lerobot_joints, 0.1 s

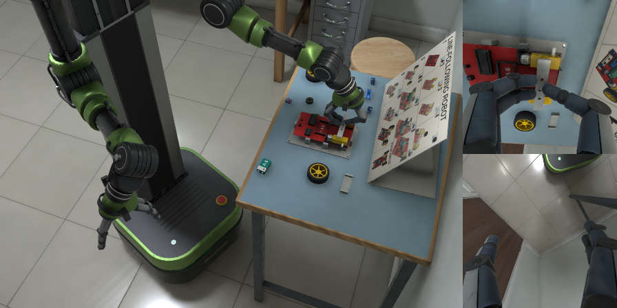R joints 12 -7 109 -41 -98 -99, 395 -359 981, 0 0 -100, 17 99 0, 126, tips 0 -75 146, 12 74 147, -12 74 147. L joints 14 3 80 -9 -43 -166, 524 346 868, 0 0 -100, 91 41 0, 7, tips 0 12 129, 12 -12 130, -12 -12 131. Torso joints 806. Base. Camera 1031 -566 2059, -45 40 -80, 71 71 -5
{"right_j1.pos": 11.8, "right_j2.pos": -7.4, "right_j3.pos": 109.3, "right_j4.pos": -40.6, "right_j5.pos": -97.7, "right_j6.pos": -99.2, "right_grip.pos": 100, "right_thumb_x.pos": 0.0, "right_thumb_y.pos": -74.9, "right_thumb_z.pos": 145.6, "right_index_x.pos": 11.5, "right_index_y.pos": 73.7, "right_index_z.pos": 146.7, "right_middle_x.pos": -11.5, "right_middle_y.pos": 73.7, "right_middle_z.pos": 146.7, "left_j1.pos": 14.4, "left_j2.pos": 2.7, "left_j3.pos": 79.7, "left_j4.pos": -8.8, "left_j5.pos": -43.0, "left_j6.pos": -166.0, "left_grip.pos": 5, "left_thumb_x.pos": 0.0, "left_thumb_y.pos": 12.2, "left_thumb_z.pos": 128.9, "left_index_x.pos": 11.5, "left_index_y.pos": -11.6, "left_index_z.pos": 130.1, "left_middle_x.pos": -11.5, "left_middle_y.pos": -11.6, "left_middle_z.pos": 131.1, "t1.pos": 805.6, "forward.pos": 0.0, "left.pos": 0.0, "turn_left.pos": 0.0}

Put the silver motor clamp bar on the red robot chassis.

{"right_j1.pos": 11.8, "right_j2.pos": -7.4, "right_j3.pos": 109.3, "right_j4.pos": -40.5, "right_j5.pos": -97.7, "right_j6.pos": -99.2, "right_grip.pos": 100, "right_thumb_x.pos": 0.0, "right_thumb_y.pos": -74.8, "right_thumb_z.pos": 145.6, "right_index_x.pos": 11.5, "right_index_y.pos": 73.6, "right_index_z.pos": 146.8, "right_middle_x.pos": -11.5, "right_middle_y.pos": 73.6, "right_middle_z.pos": 146.8, "left_j1.pos": 14.4, "left_j2.pos": 3.1, "left_j3.pos": 78.1, "left_j4.pos": -9.0, "left_j5.pos": -41.8, "left_j6.pos": -165.7, "left_grip.pos": 0, "left_thumb_x.pos": 0.0, "left_thumb_y.pos": 10.1, "left_thumb_z.pos": 127.1, "left_index_x.pos": 11.5, "left_index_y.pos": -9.0, "left_index_z.pos": 128.7, "left_middle_x.pos": -11.5, "left_middle_y.pos": -10.7, "left_middle_z.pos": 130.0, "t1.pos": 805.6, "forward.pos": 0.0, "left.pos": 0.0, "turn_left.pos": 0.0}
